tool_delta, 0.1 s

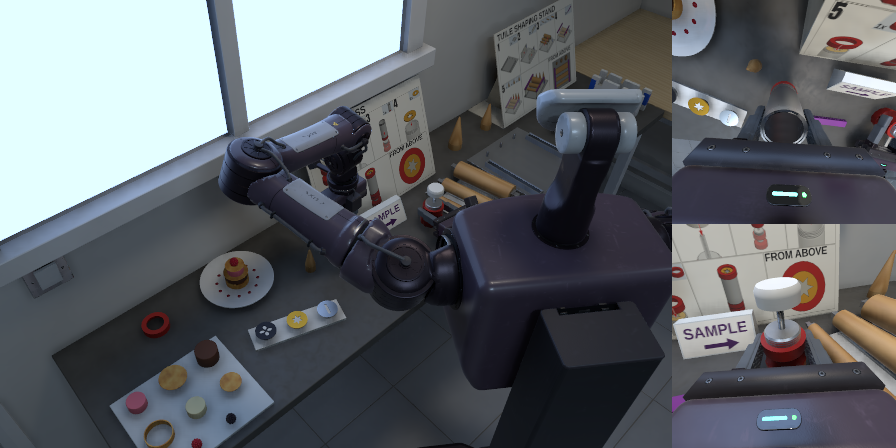R 249 1093 1163, -53 21 82, 84 0 54, 55. L 11 993 999, 0 100 0, 71 0 71, 53. Base. Camera 1136, 0 70 71, 100 1 0

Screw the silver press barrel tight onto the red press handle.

R500500500500500500488 L500500498500500500490 B500500500
